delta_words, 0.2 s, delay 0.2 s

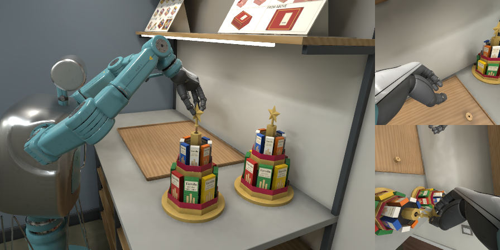R 35 231 829, 32 87 -37, 68 6 73, 6, tips 15 34 124, 21 56 125, 4 54 126. L 30 266 1195, 16 94 -32, -90 0 -44, 18, tips 16 -30 124, 21 -63 125, 4 -63 126. Base. Camera 568, 1 32 95, 100 -3 0

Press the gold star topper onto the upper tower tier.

R down 16 tipaway 0 close 6t500512497i499494498m500494497 L right 0t501500500i500500500m500499500 B500500500
